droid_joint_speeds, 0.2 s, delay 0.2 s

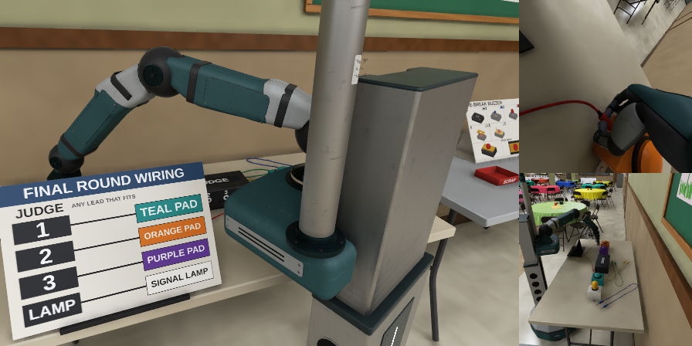R joints -33 69 65 26 -42, 618 346 32, 9 -42 -90, 36 86 -36, 2, tips 19 34 106, 19 57 107, 7 45 63. Torso joints 674. Base. Camera -287 526 583, 64 -65 -41, -70 -71 4

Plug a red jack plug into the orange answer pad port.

[0.02, 0.06, -0.15, 0.13, -0.04, 1.00, 0.007, 0.020, -0.010, 0.005, -0.013, -0.010, 0.000, 0.000, 0.000, 0.000, -0.001, 0.000, 0.00]
